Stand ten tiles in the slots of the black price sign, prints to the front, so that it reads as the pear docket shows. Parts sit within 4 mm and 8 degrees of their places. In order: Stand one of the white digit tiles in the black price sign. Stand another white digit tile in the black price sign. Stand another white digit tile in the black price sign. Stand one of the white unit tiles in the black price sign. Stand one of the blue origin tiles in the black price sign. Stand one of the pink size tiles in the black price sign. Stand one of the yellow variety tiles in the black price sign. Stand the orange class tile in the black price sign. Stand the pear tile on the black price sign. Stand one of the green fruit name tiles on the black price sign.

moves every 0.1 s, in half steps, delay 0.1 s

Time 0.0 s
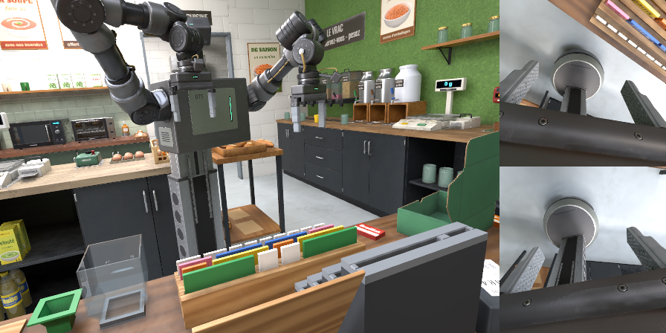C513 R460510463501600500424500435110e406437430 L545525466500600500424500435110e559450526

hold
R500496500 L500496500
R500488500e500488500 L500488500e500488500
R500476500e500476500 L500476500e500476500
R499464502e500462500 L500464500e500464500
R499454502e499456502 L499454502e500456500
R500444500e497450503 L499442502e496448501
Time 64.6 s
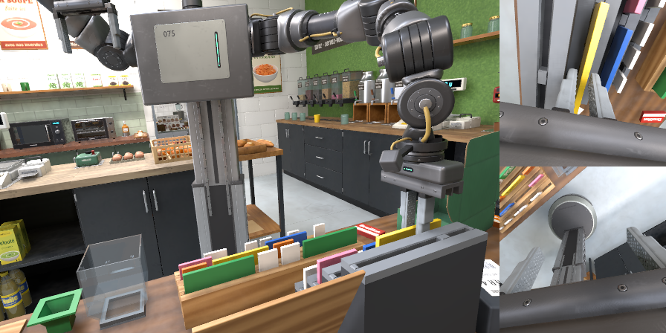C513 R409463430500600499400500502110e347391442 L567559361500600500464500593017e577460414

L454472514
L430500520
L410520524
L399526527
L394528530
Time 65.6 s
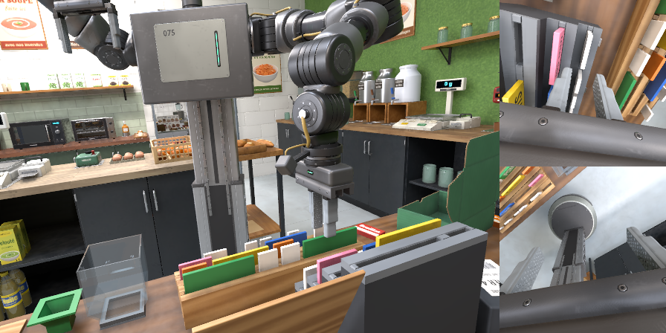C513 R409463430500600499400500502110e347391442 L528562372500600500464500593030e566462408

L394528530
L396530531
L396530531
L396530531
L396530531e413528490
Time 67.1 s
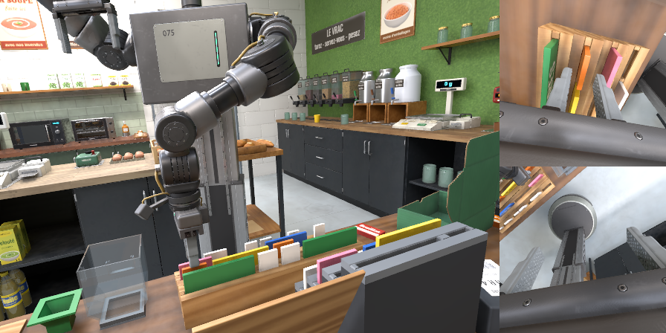C513 R409464430500600499400500502110e347391442 L463584390500600500464500593030e513484405

hold
hold
hold
L500508500500500500493
L502518501
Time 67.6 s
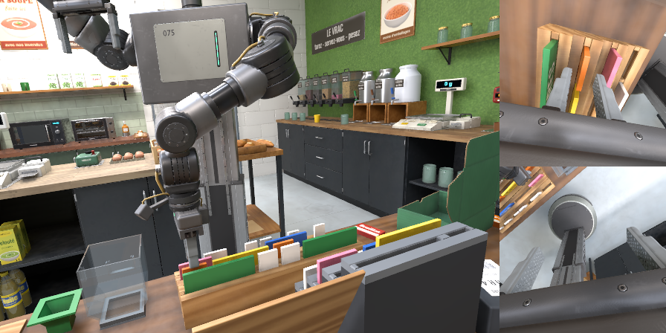C513 R409464430500600499400500502110e347391442 L463584390500600500464500593030e513484405

L501526502
L502530501
L500528500
L500522500
L499514502
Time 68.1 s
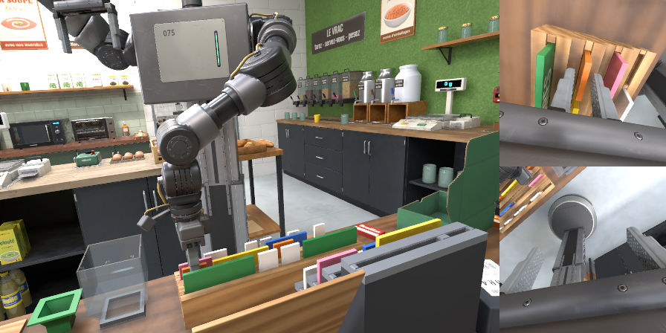C513 R409463430500600499400500502110e347391442 L463591390500600500464500593023e511488407

hold
hold
L500498500499500502477
hold
hold
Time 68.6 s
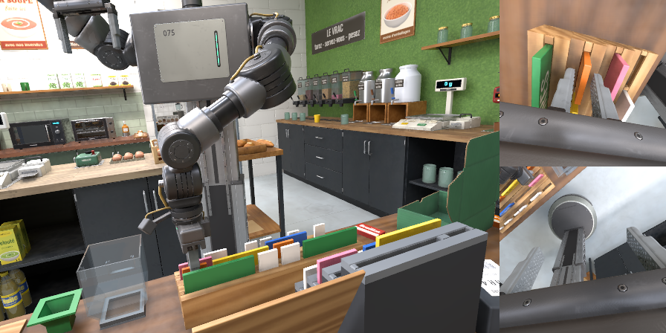C513 R409463430500600499400500502110e347391442 L463592391499600500464500593023e511489408

hold
hold
hold
L500498500
L500486500
L501466498
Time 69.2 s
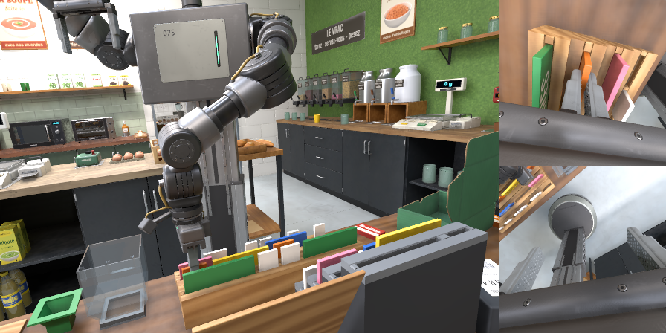C513 R409464430500600499400500502110e347391442 L463592391499600500464500593007e512489408

L505438497
L510416494e526442474
L527406485e537430471
L547410474502500499500e550434477
L569428461e565446483
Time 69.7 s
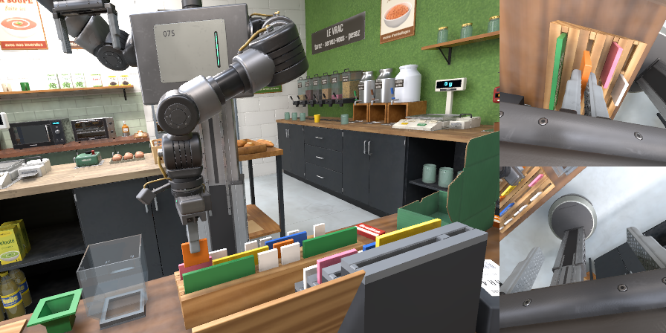C513 R409464430500600500400500502110e347391442 L466574389499600499464500593007e518478403

L584448451
L594470446
L597476442
L597480444
L597480442
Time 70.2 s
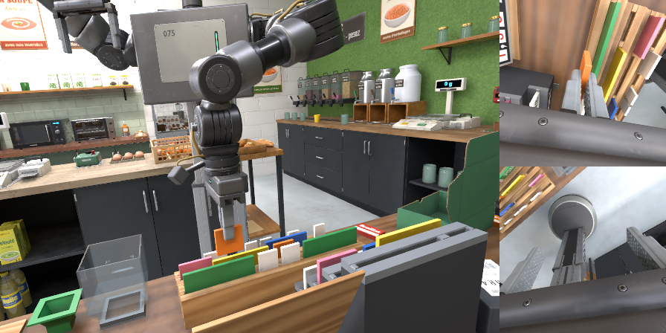C513 R409463430500600499400500502110e347391442 L488563376499600500464499593007e535468401

L599480443
L599480443e546472505
L597480444
L597478444
L597478442
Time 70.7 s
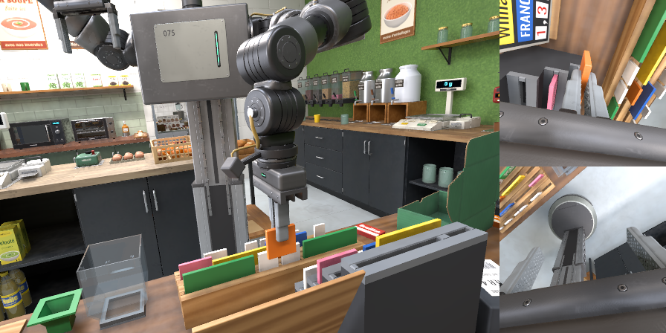C513 R409463430500600499400500502110e347391442 L512558362499600500464499593007e548462402

L595480444
L587484450499500498500
L570490459
L545506473
L523518486
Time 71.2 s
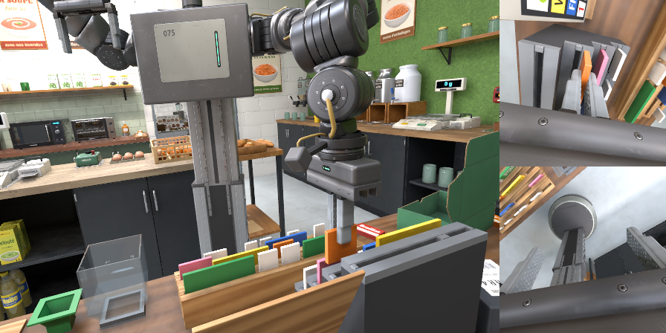C513 R409463430500600499400500502110e347391442 L533554350500600500464500593007e552460403

L510518494
hold
hold
hold
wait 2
L499502502499500502500
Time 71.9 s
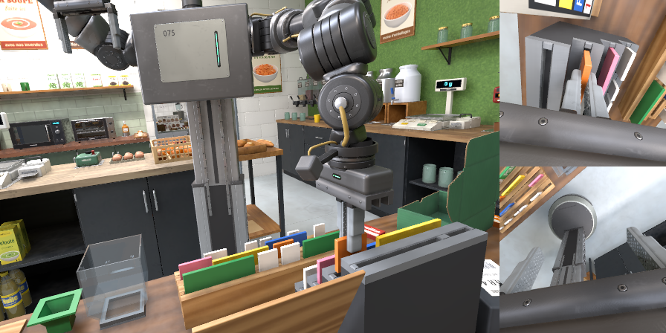C513 R409463430500600499400500502110e347391442 L535557349500600500464500593007e550462402

L499506504
L499510502
L500512500
L500512500
L500512500
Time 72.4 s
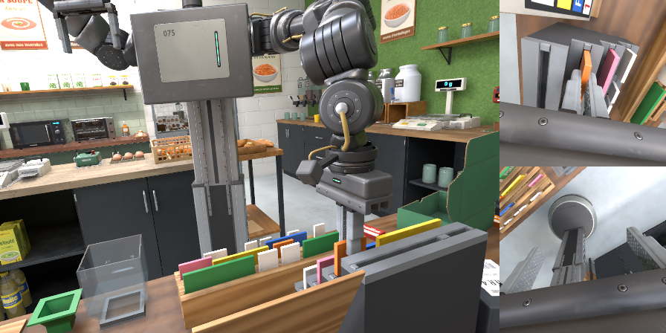C513 R409463430500600499400500502110e347391442 L535559349499600500464500593007e550463403

L500512500
L500510500
L500506500
hold
hold
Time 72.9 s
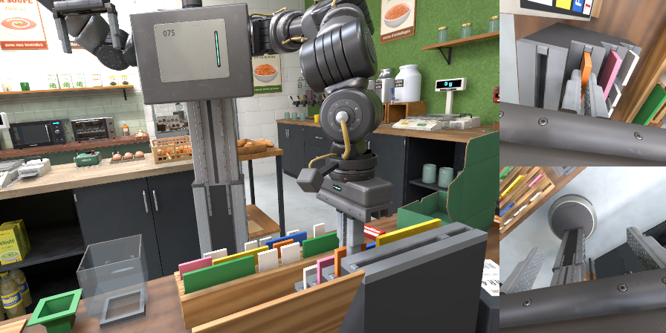C513 R409463430500600499400500502110e347391442 L535562349499600500464500593007e549465403

L499500502500500500510
hold
hold
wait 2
L500486500
L499470502
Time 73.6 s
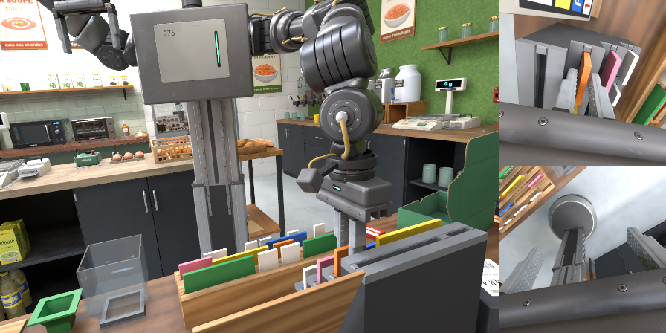C513 R409463430500600499400500502110e347391442 L535562349499600500464500593017e550465403

L498456508
L495456519502500501513
L486480544e542476512
L478510564e551496519
L471538587e556514524
